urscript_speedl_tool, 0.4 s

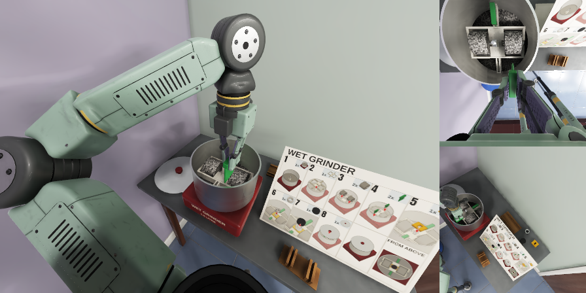R 27 262 279, 1 100 0, 85 -1 -53, 13. Base. Camera 581, 0 62 78, 100 0 0

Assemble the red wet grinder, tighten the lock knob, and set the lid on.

speedl(in_tool([-0.004, -0.104, 0.116, 0.01, -0.02, -0.05]), a=5)
rq_move(255)
set_base([0.000, 0.000, 0.000])
